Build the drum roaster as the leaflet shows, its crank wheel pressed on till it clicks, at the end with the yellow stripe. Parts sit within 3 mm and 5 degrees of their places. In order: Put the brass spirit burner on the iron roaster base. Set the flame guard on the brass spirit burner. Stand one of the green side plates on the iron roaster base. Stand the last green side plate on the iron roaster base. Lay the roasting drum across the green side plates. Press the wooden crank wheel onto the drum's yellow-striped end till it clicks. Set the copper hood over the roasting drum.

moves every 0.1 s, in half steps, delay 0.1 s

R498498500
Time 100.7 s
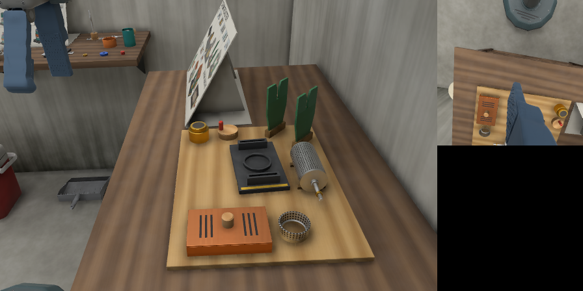C533 R439550380501600499508500600090e357438396

B504500502
B514501505
B528502511
B541504516
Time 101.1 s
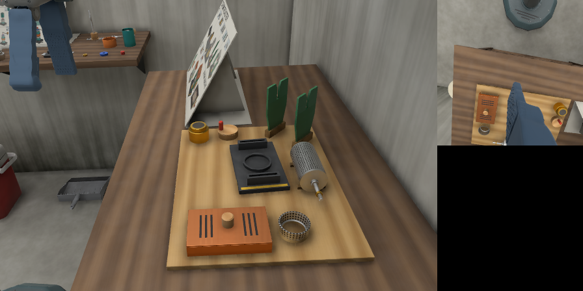C533 R442549381501600500507500600090e360438396

B551505520
B557505521
B559505522
B556505522
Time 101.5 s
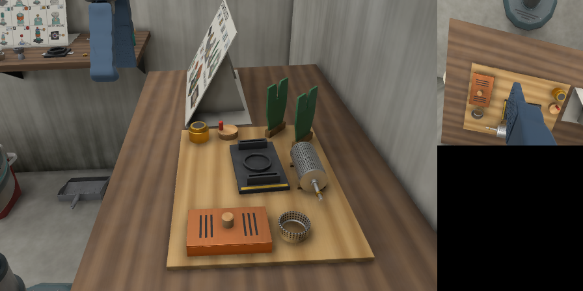C533 R466550389501600500502500600090e380438399

B550504520
B540503515
B528502510
B514501505
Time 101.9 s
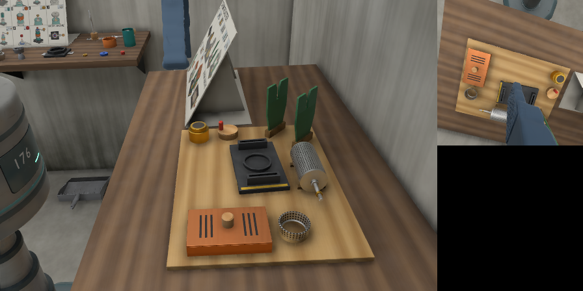C533 R486550398500600499496501600090e401437403

hold
hold
hold
hold
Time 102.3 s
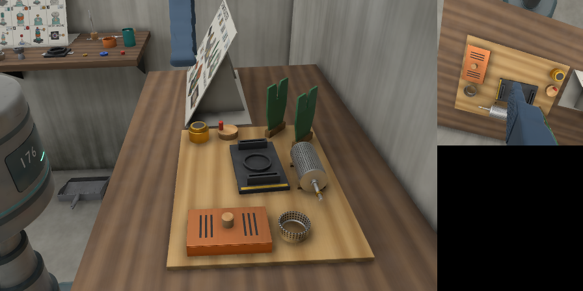C533 R487549398501600500496500600090e404437404

R502500502
hold
hold
hold
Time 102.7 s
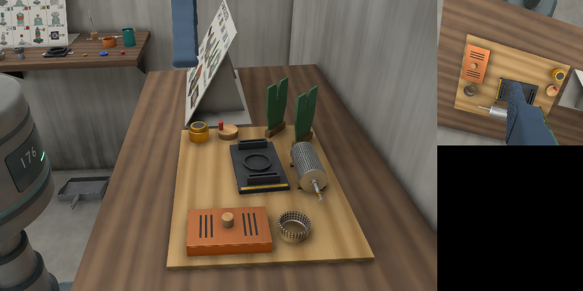C533 R488550399501600500496500600090e405438404

hold
R495510514502502494478
R493526530505504486500
R490544550507506476500
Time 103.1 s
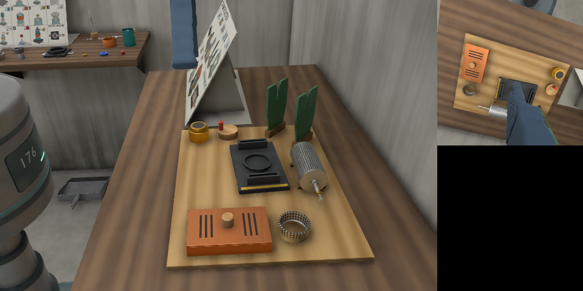C533 R487551400503600501497499600090e404437404

R489558564511510470500
R488568574510510468500
R487570577509510466500
R486572579507510467500
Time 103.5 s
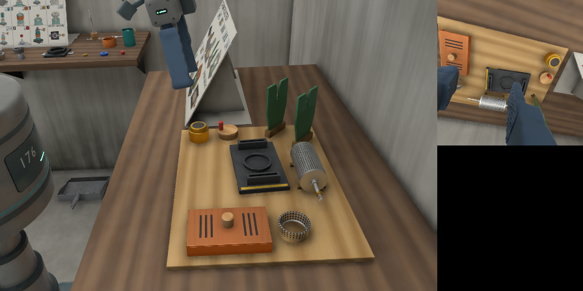C533 R486564414523597506502493600068e401436407

R485570576506510469500
R487564571504506473500
R488558564501504475500
R488556564498502474500
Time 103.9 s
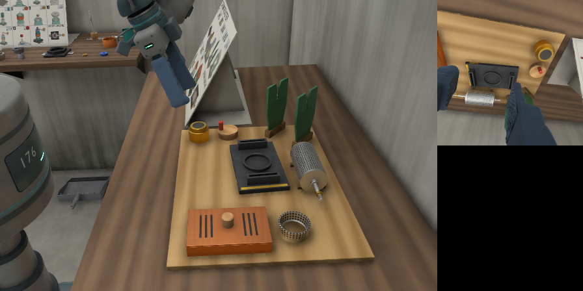C533 R483579429543590508506489599068e406439414

R487560571495500472500
R485568576494498469500
R485570576491496467500
R486566572491492465500
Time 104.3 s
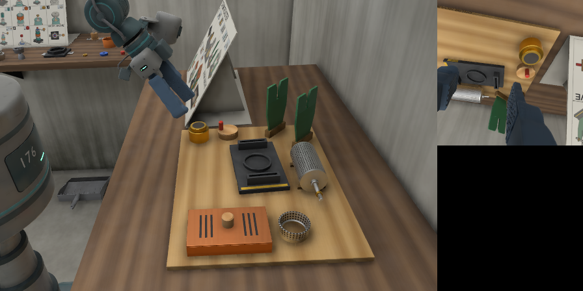C533 R481593444561579504504492600068e418448429

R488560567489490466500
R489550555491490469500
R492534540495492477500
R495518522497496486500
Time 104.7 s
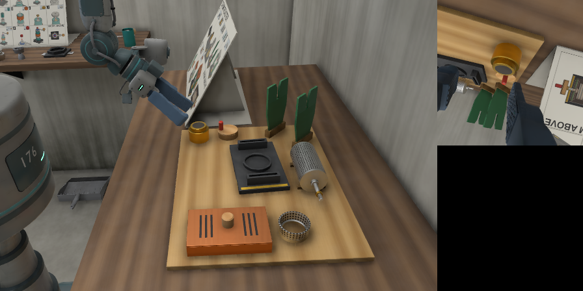C533 R479606458576564503497499600068e427467453

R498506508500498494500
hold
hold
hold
